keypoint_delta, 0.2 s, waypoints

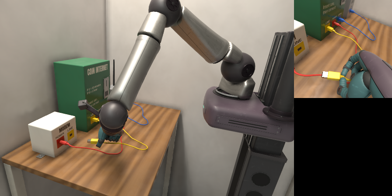R -149 401 573, -39 92 7, 20 1 98, 0, tips 17 37 106, 19 53 108, 6 45 62, -10 43 56, -22 42 51. Camera 464, 2 34 94, 100 -6 0

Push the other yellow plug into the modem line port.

R464508514498499515510500521t501506497i501494496m500499501r500500500l500500500
